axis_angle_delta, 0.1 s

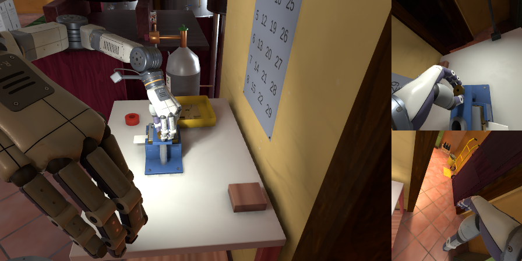R 623 -35 399, 0 0 -100, 100 0 0, 96, tips 15 -12 123, 21 106 124, 4 106 125, -13 107 122, -28 104 102. L 446 436 126, 0 0 -100, -85 53 0, 23, tips 15 -28 124, 24 -66 125, 7 -66 125, -10 -43 56, -22 -42 51. Base. Camera 785 -161 598, -30 77 -56, 92 38 3

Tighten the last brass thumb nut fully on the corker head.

right position: 0.0 0.0 0.0
left position: 0.1 0.0 -0.1; rotation: 0.00 0.00 -1.00 25.5; gripper: 0.8; thumb: 0.0 -2.3 -0.8; index: -0.2 1.1 -0.3; middle: 0.0 1.1 -0.4; ring: 0.0 0.0 0.0; little: 0.1 0.1 0.0
base: 0.0 0.0 0.0
